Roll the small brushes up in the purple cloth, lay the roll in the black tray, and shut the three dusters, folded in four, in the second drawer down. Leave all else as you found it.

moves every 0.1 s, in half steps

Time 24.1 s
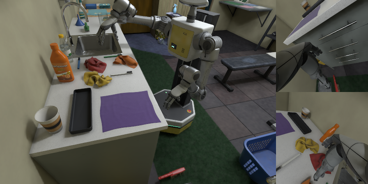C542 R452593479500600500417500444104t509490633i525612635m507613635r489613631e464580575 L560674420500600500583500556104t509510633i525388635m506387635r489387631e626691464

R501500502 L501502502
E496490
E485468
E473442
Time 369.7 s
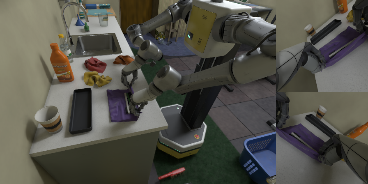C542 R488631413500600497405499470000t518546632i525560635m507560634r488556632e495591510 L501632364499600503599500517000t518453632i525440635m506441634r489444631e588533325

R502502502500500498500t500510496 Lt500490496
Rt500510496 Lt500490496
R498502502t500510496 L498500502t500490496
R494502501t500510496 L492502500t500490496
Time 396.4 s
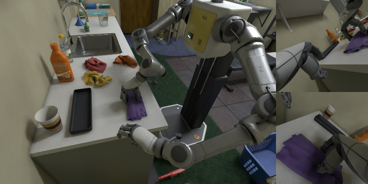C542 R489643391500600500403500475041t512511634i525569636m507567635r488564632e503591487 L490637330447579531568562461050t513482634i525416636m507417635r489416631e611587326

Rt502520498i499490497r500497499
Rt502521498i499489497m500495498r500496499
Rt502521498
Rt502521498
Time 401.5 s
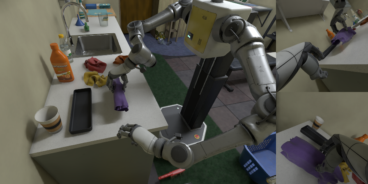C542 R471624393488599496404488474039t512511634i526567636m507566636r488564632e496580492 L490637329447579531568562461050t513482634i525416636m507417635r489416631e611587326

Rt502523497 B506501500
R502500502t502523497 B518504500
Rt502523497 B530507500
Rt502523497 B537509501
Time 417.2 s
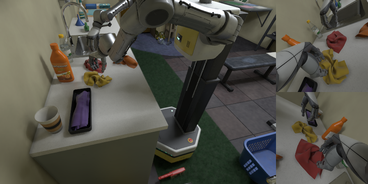C542 R419618504496600494459493409035t514525634i525576635m506577635r488577631e493548587 L440620440495600503580506441036t514476634i525423636m507423635r489422631e510520368

R481508537502472498500 L482506574500526500500
R484510530502472498500 L482508572500526500500
R490514520504470499500 L485512568500528500500
R496520511504468501500 L485518564500528498500
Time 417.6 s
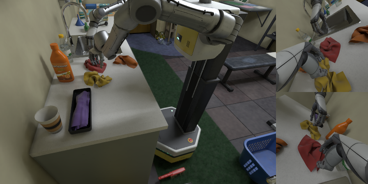C542 R416620510498600495480495402036t514525634i525576635m506577635r488577631e491551584 L435622455497600503567504426036t514476634i525423636m507423635r489422631e504522382

R500524502504468501500 L486522560500528500500
R500528500504468499500 L487524559498528500500
R500532498504470499500e470524464 L487528555498528500500
R502540498504476499500e474524466 L489536547498524500500
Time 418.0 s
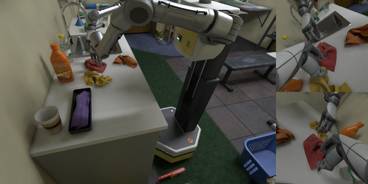C542 R415627510499600497502497400036t514525634i525576635m506577635r488577631e486557579 L432628468499600502550502413036t514476634i525423636m507423635r489422631e500527397

R502546498504482501500e479526471 L494546533500516500500
R504544499502490500500e486524479 L499544518500508500500
R503536496 L500536508
R502520498 L502522502
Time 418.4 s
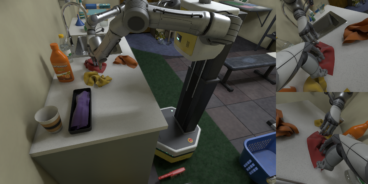C542 R415635510500600498508498400036t514525634i525576635m506577635r488577631e484561576 L431636472500600502545502411036t514476634i525423636m507423635r489422631e498536403

hold
L504500499
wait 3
L503502496
hold
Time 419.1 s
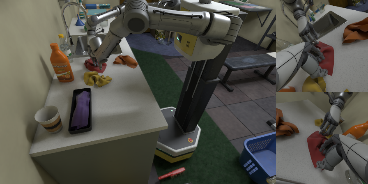C542 R415635510500600498508498400036t514525634i525576635m506577635r488577631e484562575 L431636472499600502545502411036t514476634i525423636m507423635r489422631e498537403

L505500497
R504500499
hold
hold
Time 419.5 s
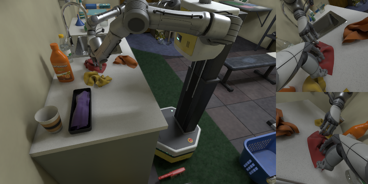C542 R415635510500600498508498400036t514525634i525576635m506577635r488577631e484562576 L431636471499600502545502411036t514476634i525423636m507423635r489422631e498537403

R502502498500494500500 L504504499
R500504500500488500500 L504506499
R500508502500482500500 L504510499
R500512502500478500500 L504512499
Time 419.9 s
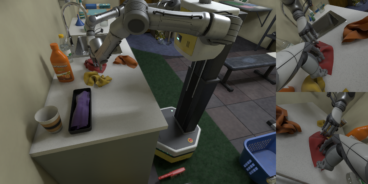C542 R415636511500600498518498402036t514525634i525576635m506577635r488577631e483564573 L431638472499600502546502411036t514476634i525423636m507423635r489422631e498538403

R500518502502474500500 L506516499
R500520502502476500500 L506518499
R500522500 L504520499
R502524500500496498500 L504520499
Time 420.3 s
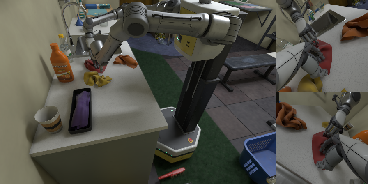C542 R414641511500600498530498405036t514525634i525576635m506577635r488577631e480567568 L432642472499600502545502411036t514476634i525423636m507423635r489422631e497541403

R504516501 L504512499
Ri500501500r500499500
R502500498502500502500t500505500i500498500m500499500r500496500
Rt501509499i500496500m500498500r500495500
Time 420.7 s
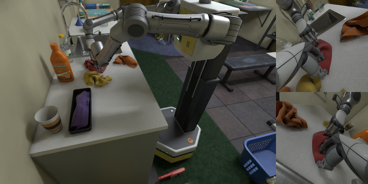C542 R414642511500600498531498405033t515527634i525576635m506577635r488575631e480569567 L432642472499600502545502411036t514476634i525423636m507423635r489422631e497542403

Rt501511498i500494499m500497499
Rt500507499m500497500r500497500
Rt499500500i500499500r500497500
R504502499t499497501r500497500 L502504498
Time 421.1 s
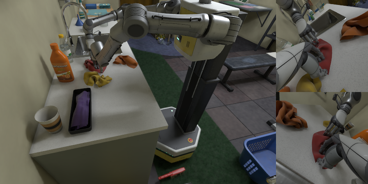C542 R414642511500600499531498405022t516534633i525571635m506574635r488570631e480569567 L432642472499600502545502411036t514476634i525423636m507423635r489422631e497542403

R504504499t499496501r500497500 L502506498
R504508499 L505508497500502500500
R502508498 L505508497
R502508498t500499500 L504510499
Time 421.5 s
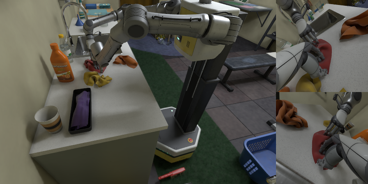C542 R414643511500600499531499405024t516532633i525572635m506573635r488568631e480569567 L432643472499600502545502411036t514475634i525423636m507423635r489422631e497543403

R502508498t499498500
hold
R502508498
Li501501499
Ri500501500
Lt500499500i500503500m500502500r500502500
Rt499497501r500501500 Lt500498500i499500500m500501500r500505500
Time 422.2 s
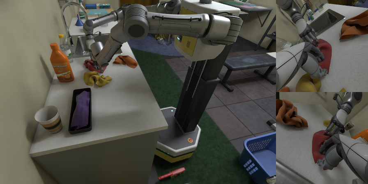C542 R414643511500600499531499405025t515531633i525572635m506573635r488568631e480569567 L432643472499600501545501411035t514475634i525424635m507423635r489423631e497543404

Ri500501501r500504500 Lt501492498i499504499m500503499r500506500
Rt499496501i500502501r500506500 Lt501485497i499507499m500504499r500505500
Rt500499501i500501501m500499501r500502500 Lt501483496i500508498m500505498
Ri500501500m500501500r500499500 Lt500488497i500506499m500504499r500502500
